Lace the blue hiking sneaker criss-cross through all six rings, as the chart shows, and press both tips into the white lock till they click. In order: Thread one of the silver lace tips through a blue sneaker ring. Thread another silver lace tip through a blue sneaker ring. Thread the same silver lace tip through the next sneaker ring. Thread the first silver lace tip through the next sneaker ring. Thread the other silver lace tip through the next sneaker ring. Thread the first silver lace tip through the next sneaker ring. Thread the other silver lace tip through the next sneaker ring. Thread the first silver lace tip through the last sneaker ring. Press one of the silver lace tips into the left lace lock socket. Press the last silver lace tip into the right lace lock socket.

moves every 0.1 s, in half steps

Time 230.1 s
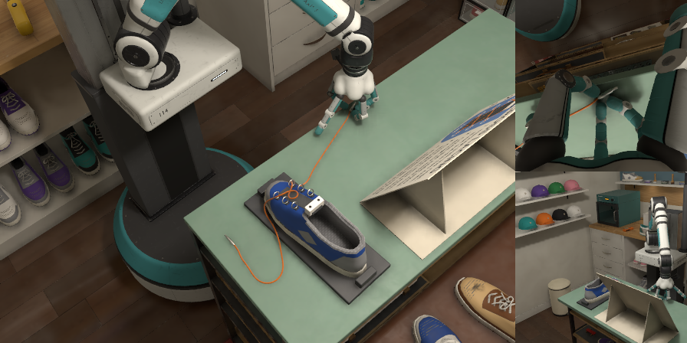C555 R542779493499600499585500448018t500483633i613463629m510514633r490514633l387463629e465652505

hold
R498498500t500502500m499499500r501498500
Rt500505500m497496500r503496500
Rt500505500r503496500
Rt500505500m497496500r503496500
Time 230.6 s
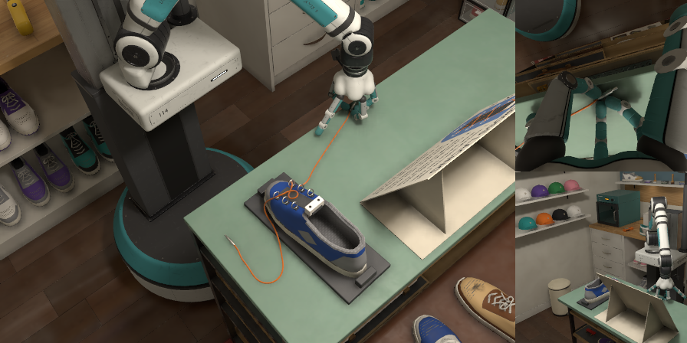C555 R543779493499600499585500448011t500487633i613463629m508511633r492511633l387463629e465652505

Rt500505500m497496500r503496500
Rt500505500m497496500r503496500
Rt500505500m497496500r504495500
Rt500500499m499500499r505495501
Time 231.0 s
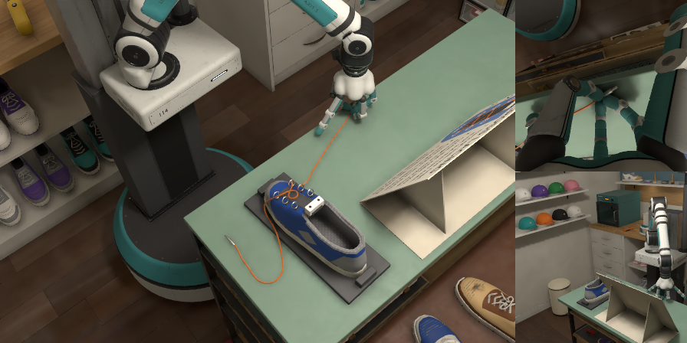C555 R543779493500600499585500448003t500492634i613463629m507508634r493508634l387463629e465652505

Rt500503497i499501501m497497497r503497497l501500501
Rt500506496i496502504m496495496r504496495l504501503
Ri494502505l506502506
Ri494502505l506502505
